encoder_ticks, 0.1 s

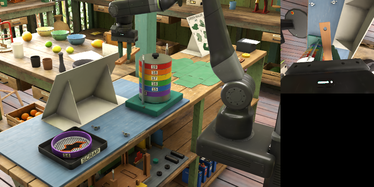R joints -9 30 71 0 79 87, 583 18 299, 0 1 -100, 98 20 0, 27. Torso joints 528. Camera -261 1218 796, 49 -77 -42, -84 -54 0
1946,2395,2856,2052,2942,3042,27,528

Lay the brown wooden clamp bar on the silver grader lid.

1994,2359,2854,2046,2979,3053,1,528
